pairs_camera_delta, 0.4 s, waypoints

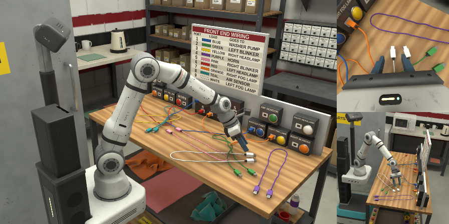R 341 149 1358, 54 80 27, -15 41 -90, 48. Base. Camera 748, 0 -91 -41

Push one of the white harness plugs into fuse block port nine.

position x=+20 y=+31 z=+9 rotation rx=+0.0 ry=-0.5 rz=-0.1 grip=-22 | base forward=+0 left=+0 turn_left=+0.0
